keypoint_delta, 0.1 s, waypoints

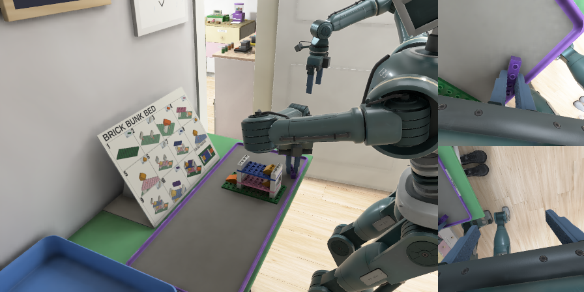R 363 445 1265, 0 100 0, 50 0 86, 110. L 245 649 987, 1 100 0, 100 -1 1, 14. Base. Camera 675, 0 49 87, 100 1 0

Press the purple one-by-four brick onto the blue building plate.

L497464498492501501506500500 B500499500
